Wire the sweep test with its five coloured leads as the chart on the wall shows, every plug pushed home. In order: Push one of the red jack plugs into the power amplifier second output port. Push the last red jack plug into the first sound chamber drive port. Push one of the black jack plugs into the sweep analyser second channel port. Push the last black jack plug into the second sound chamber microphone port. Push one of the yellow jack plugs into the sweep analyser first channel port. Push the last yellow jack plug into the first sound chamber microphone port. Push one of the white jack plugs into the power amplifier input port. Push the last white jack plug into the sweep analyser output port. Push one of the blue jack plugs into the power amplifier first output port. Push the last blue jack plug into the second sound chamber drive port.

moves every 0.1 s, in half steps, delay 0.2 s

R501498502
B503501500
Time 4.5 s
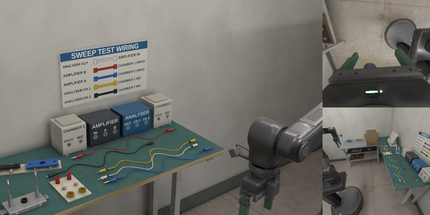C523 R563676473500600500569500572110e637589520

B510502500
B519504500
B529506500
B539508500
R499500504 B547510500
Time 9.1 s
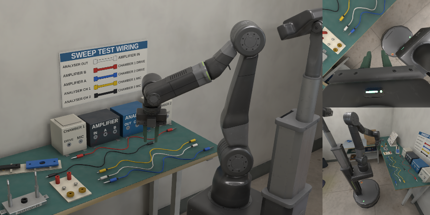C523 R495695615500599513600500499030e570586589

R516530607506528498500
R518530607508526498500
R517532605508526498500
R515532606506528498500
R515532606506528498500
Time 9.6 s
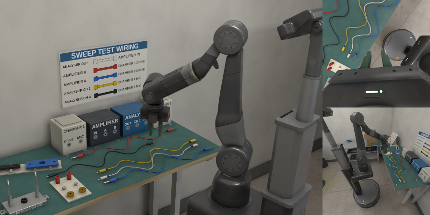C523 R500703644505599516596499474030e557587594

R517532605506528498500
R517532605506528498500
R517534605505526497500
R517536605505526497500
R516534599506526498500
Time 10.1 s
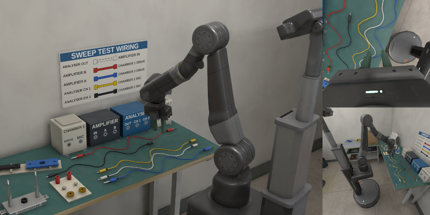C523 R505712672511598518586500449030e543592610

R514528585506522498500
R511522565503518497500
R505512536
R501504512502502499500
hold
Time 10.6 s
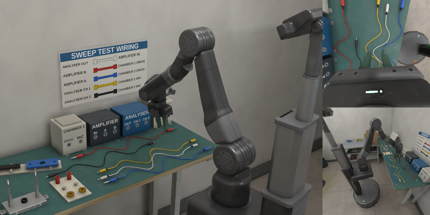C523 R509720696517597518573499432030e534601628

hold
hold
hold
R501496498
hold
R501498498
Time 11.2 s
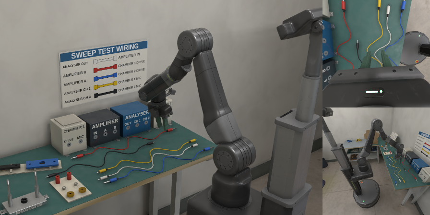C523 R509721698518597518573500431030e533601629

hold
hold
R505504517500502500500
R509510541500504500500
R514516569500506500500
R516522585500508500500
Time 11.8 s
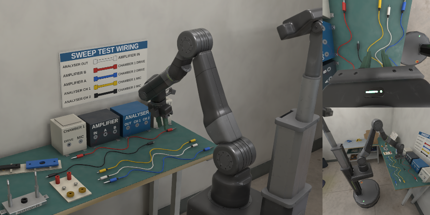C523 R510721700518597518572500431030e533602630

R518526592502508499500
R518528592502508499500
R518528592501508502500
R519530594501508502500
R518534592502508499500
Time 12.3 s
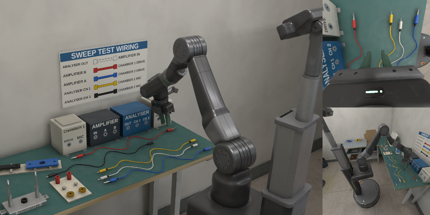C523 R514728724520597517567499425030e530612646

R515538589502508499500
R516540585502508499500
R517542578502508499500
R512536561502506499500
R506528540500504500500
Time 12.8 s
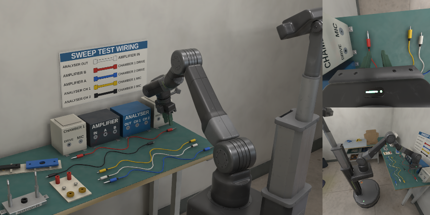C523 R518737747521597515561499421030e529630664

R503514518
hold
R499496498502500501500
hold
hold
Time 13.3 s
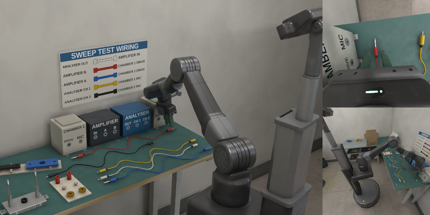C523 R520744757521597514558499419030e529640672

R501508498
R502520499
R500528500500502500500
R499530498
R499526498
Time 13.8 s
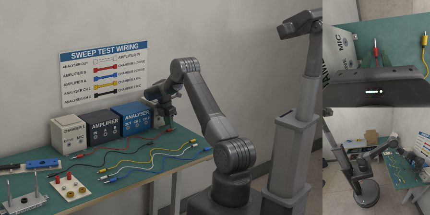C523 R520747757521597515558500419030e529641673

R499516498
R499506498
hold
R501498498
hold
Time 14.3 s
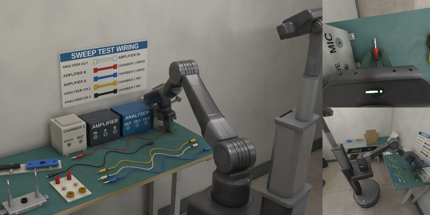C523 R520752757521597515558500418030e528645674

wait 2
R499500498
R499502498
R499504498
R499506498
R501506496
R499498498
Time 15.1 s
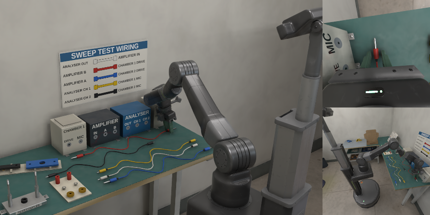C523 R520753757521597515558500418030e528645674

hold
R501498498
hold
hold
hold
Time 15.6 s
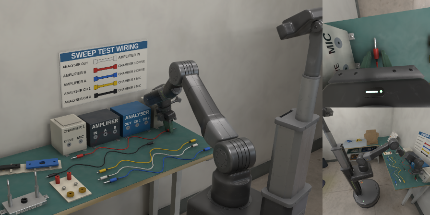C523 R520753757521597515558500418029e528645674

hold
R501496498500500500471
hold
R499498498
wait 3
R499496496
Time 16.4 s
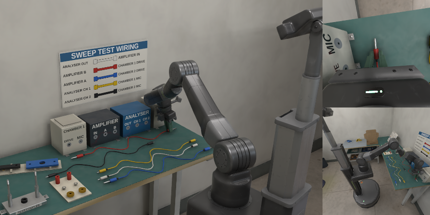C523 R520753757521597514558500418014e528645674

R497480495502496499500
R494460493502490499500
R491446488500480500500
R483440484500470500500
R474442478500466500500
R465452470499464498500
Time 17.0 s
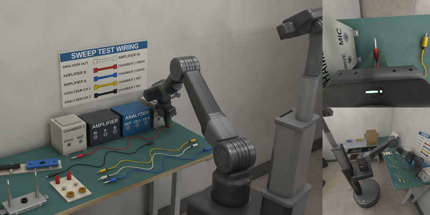C523 R518744756519597517566500425014e529639671

R457464462499464498500
R452474459500464500500
R447482456500462500500
R447488456500464500500
R447494456501464502500
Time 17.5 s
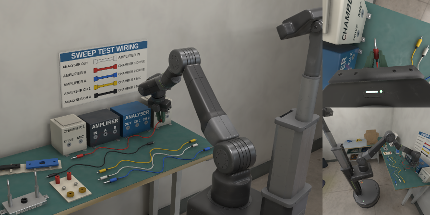C523 R507734747513596523588500452014e527628662

R447498456501464502500
R448500454500464500500
R447500454500464500500
R447500456500462500500
R449502456500462500500
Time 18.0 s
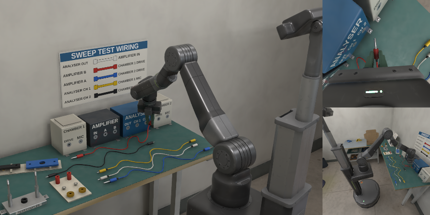C523 R493734735504596526599500485014e523623653

R447500456501464502500
R447500456501464502500
R447500456500464500500
R449502456500464500500
R450502457500464500500
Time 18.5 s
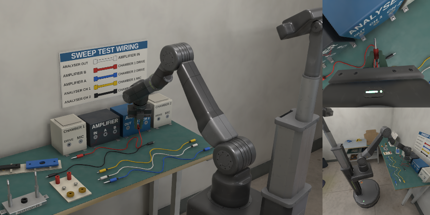C523 R478734724495596527598500520014e518620646

R446506460500464500500
R445518473500464500500
R451528488501466502500
R466530503501474502500
R480526509501484502500
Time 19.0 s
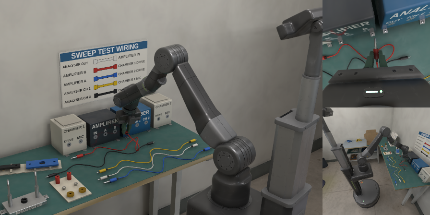C523 R464738714487596523586499551014e513621642

R492516508
R501504502500498500500
hold
hold
R499498502
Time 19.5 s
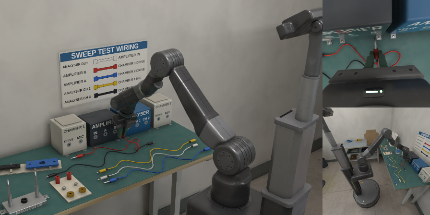C523 R460742716483596522580500560014e509626645

R494500508
R493500512
R491498513
R490498515
R488498516
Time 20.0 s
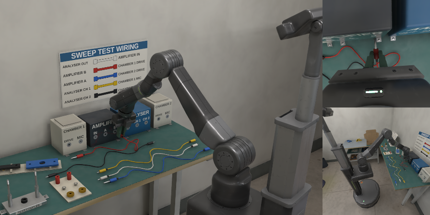C523 R458742718483596522580500560014e509627646

R488498518
R488498518
R487498520
R487498520
R482498525
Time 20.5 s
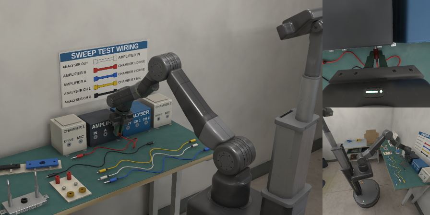C523 R455743722484596521580500560014e507631648

R479498530
R483498523
hold
R494496510
R499496504
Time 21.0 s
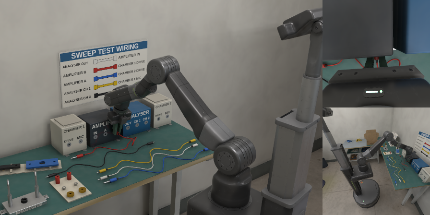C523 R453743725485597520580500560013e505635650

R504496499
R507496494
hold
hold
R503496497
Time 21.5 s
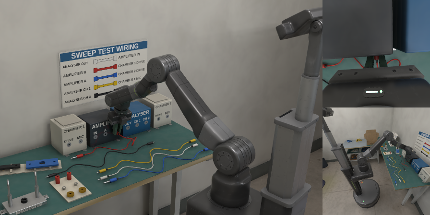C523 R453743725483596522580500560013e506633649

hold
hold
hold
R503496497500500500516
hold
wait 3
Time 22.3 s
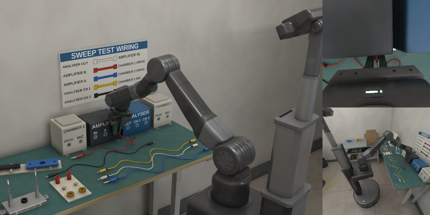C523 R453743725483596522580500561013e506633649

R504484493500498500500
R508462483500496500500
R504452474500484500500
R492458469500470500500
R478470464500464500500
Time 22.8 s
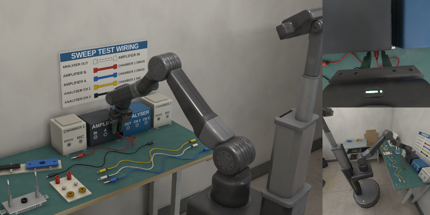C523 R454739723483596522579500562029e508630647

R469478461500462500500
R465486460500462500500
R463492460500462500500
R463498460500462500500
R463500460499462498500
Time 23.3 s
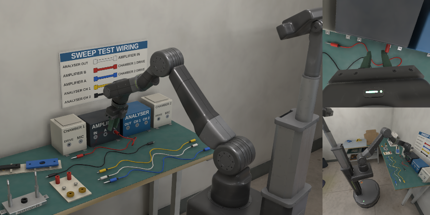C523 R448731713477596515555500583029e509624642

R463500462498462499500
R461500461498462501500
R463500460500462500500
R463500460500462500500
R461504461500462500500
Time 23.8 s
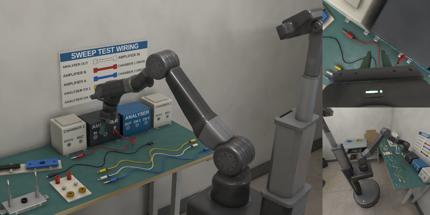C523 R437731703474596506522500598029e504626640

R463506462500462500500
R463508462500462500500
R463508462500462500500
R464514464500462500500
R466520465500462500500
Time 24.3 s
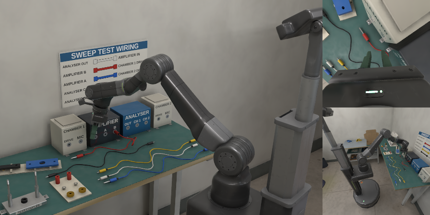C523 R426733693474597496486500599029e499630637

R471528468500462500500
R474530472500464500500
R480530478500470500500
R488526487500478500500
R496516493501488502500
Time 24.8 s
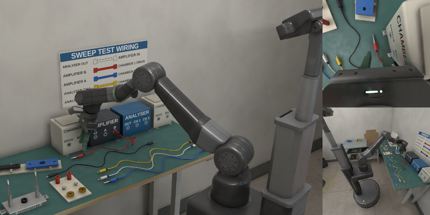C523 R417739684478597488452500588029e492639636

hold
hold
hold
hold
hold
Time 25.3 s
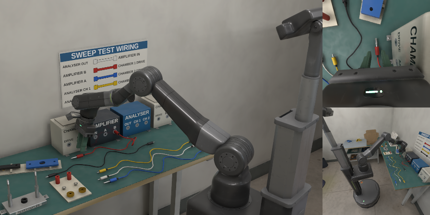C523 R415743682479597486443500582029e490642636

R502498501
R503498503
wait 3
R501510498
R501522498498498501500
R501532498
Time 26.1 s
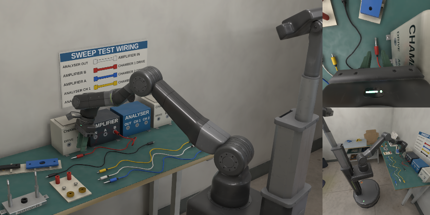C523 R415744682479597486443499582029e490642636

R502534499
R502530499
R502520499
R502508499
hold
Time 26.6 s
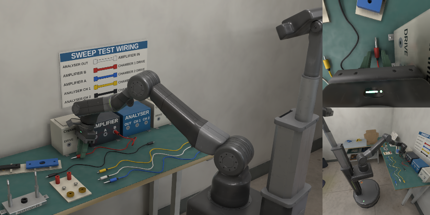C523 R415752682479596485442500582029e488647638

hold
R502498499500500500471
hold
hold
hold
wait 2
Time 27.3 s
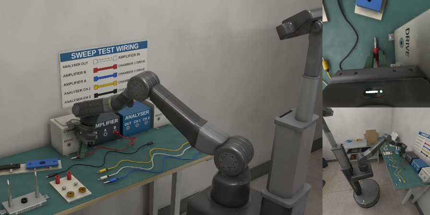C523 R415753682479596485442500582014e487647638

R502490499500502500500
R502476499500506500500
R502468499500516500500
R502470499500528500500
R501472498500534500500
R501474498500538500500
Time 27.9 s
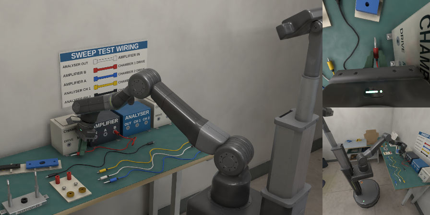C523 R415748682477596487450500586014e488645637

R501474498500538500500
R501474498500538500500
R501474498500538500500
R501474498501538502500
R501474496501538502500
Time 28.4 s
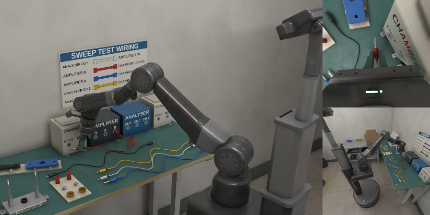C523 R415742682474597495483501599014e491637633

R500474494500538500500
R500476492500538500500
R499478488500538500500
R498484484500538500500
R497492480502538499500
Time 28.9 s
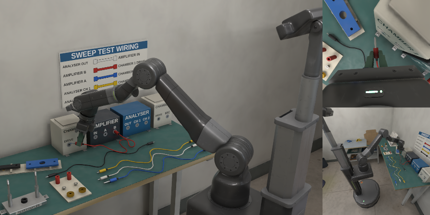C523 R415735680474596505519500598014e493631628

R497502480502538499500
R494510485501538502500
R494516491501538502500
R493518498500540500500
R493518504500538500500
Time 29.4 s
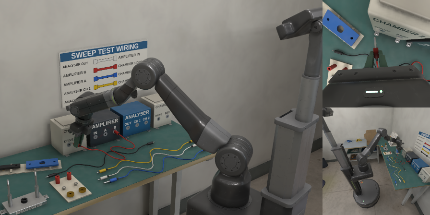C523 R413736676477596514552500585014e492630623

R492518508501538502500
R492518510501532502500
R494516510501522502500
R498512509500512500500
hold
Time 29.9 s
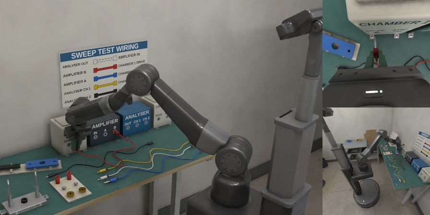C523 R410741677483596521577500563014e487635622

hold
hold
hold
R499498504
R496498507
R494498510
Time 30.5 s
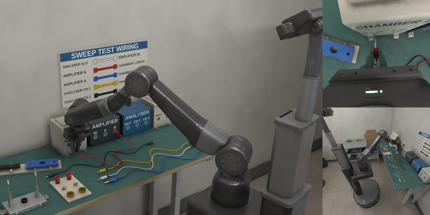C523 R410742678483596522579500561014e486637622

R493498512
R493498514
R490498517
R488498518
R488498518
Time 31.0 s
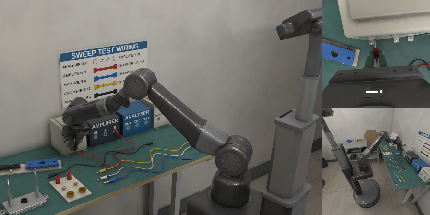C523 R407742681483596522579500561014e485640624

R487496522
R485496522
R482498525
R482498527
R485498522
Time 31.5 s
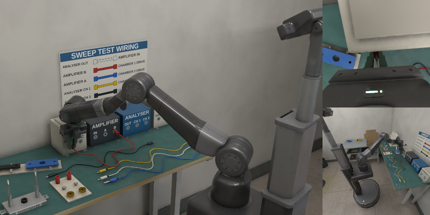C523 R404742685485597521579500561013e483645626

hold
R493498512
R498498507
R502498501
R506498498
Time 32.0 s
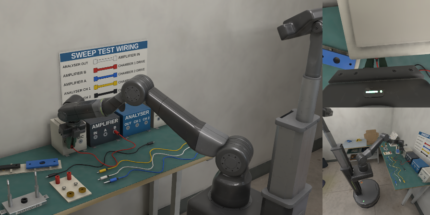C523 R404742686485597520579500561013e482648627

hold
hold
R504496499500500500500
hold
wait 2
R504496499500500500514
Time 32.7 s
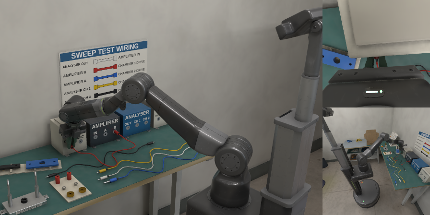C523 R404742686484596521579500561013e483646627

hold
hold
hold
hold
R505484495502500501500
R510464489502498501500
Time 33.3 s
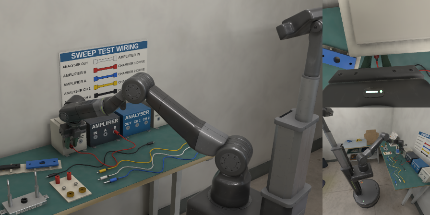C523 R404742686484596521579500561027e483645627

R508456481500486500500
R504464476500474500500
R499474471500466500500
R495476466500464500500
R494484460500464500500
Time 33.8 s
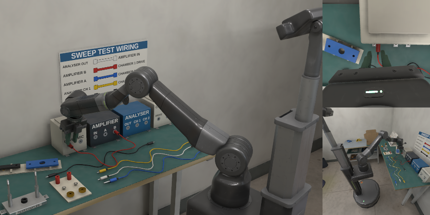C523 R405734681480596520570500571027e486639624

R492488461500462500500
R492494461499462498500
R490494461498464499500
R489496459498464501500
R489498459500464500500
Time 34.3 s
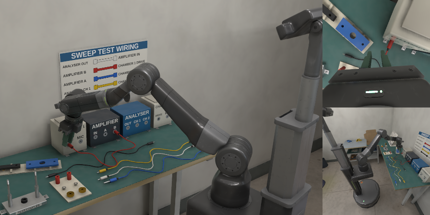C523 R402731671476596512542500591027e487634621

R489500459500464500500
R490502461500464500500
R490504461500464500500
R489504459500464500500
R490504461500464500500
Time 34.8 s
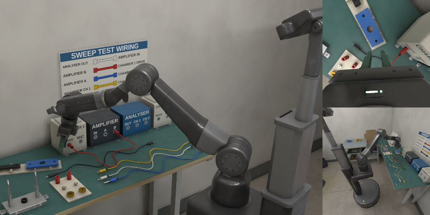C523 R398732660474596503508500600027e487634618

R490506461498464501500
R490510463498462501500
R492514463500462500500
R492516463500464500500
R491518465500464500500
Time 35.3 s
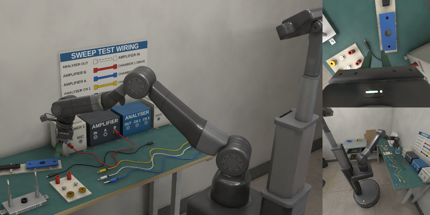C523 R395734650475596493474500596027e484636615

R493524473500464500500
R494528477500466500500
R497524482500472500500
R498520486500480500500
R500510492500490500500
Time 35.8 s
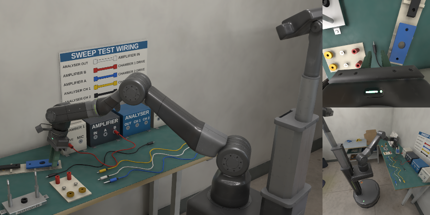C523 R392741642479597485444500583027e480642614

hold
hold
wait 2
R502510501500498500500
R502524501
R502534501
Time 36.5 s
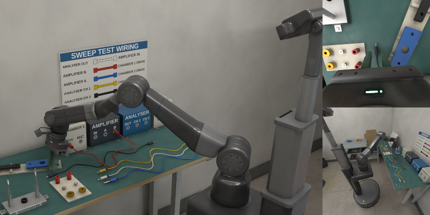C523 R392743640480597484438500579027e479644613

R502534499
R504528499
R504520499
hold
hold
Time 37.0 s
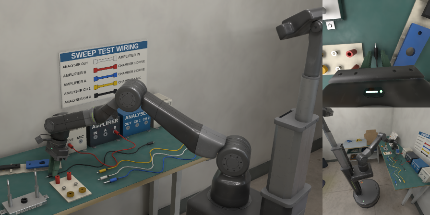C523 R392752640480597484438500578027e477649614

R502496501501500502473
R502498501
hold
R502498499
hold
